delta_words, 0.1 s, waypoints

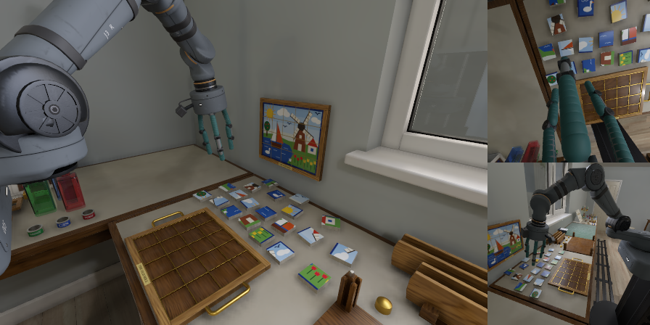R -77 238 711, 15 98 13, 93 -9 -36, 70. Base. Camera 431, 0 37 93, 100 1 0

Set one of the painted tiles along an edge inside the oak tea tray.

R down 40 away 1 tipaway 0 B500500500
